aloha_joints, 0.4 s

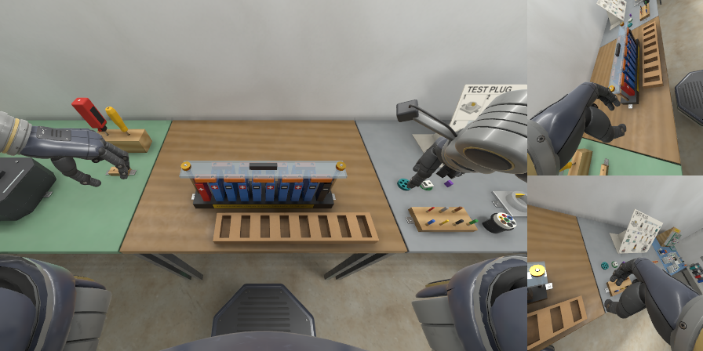R joints 86 102 -69 132 75 -99 89, 355 -338 274, 0 -1 -100, 70 -71 1, 37, tips 14 21 124, 24 73 125, 6 73 125, -10 40 66, -21 39 59. L joints 97 92 -73 104 125 -82 -50, 356 340 272, 0 0 -100, -50 87 0, 37, tips 16 -20 124, 24 -73 126, 6 -72 126, -10 -40 66, -21 -39 60. Torso joints 575. Base. Head 0 54. Camera 105 0 626, 58 0 -81, 0 -100 0
[1.687, 1.607, -1.279, 1.807, 2.175, -1.429, -0.877, 0.39, 0.016, -0.020, 0.124, 0.024, -0.073, 0.126, 0.006, -0.072, 0.126, -0.010, -0.040, 0.066, -0.021, -0.039, 0.060, 1.494, 1.775, -1.202, 2.296, 1.311, -1.731, 1.560, 0.39, 0.014, 0.021, 0.124, 0.024, 0.073, 0.125, 0.006, 0.073, 0.125, -0.010, 0.040, 0.066, -0.021, 0.039, 0.059, 0.575, 0.000, 0.000, 0.000, -0.001, 0.949]

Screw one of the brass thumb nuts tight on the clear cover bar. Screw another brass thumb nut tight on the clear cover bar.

done
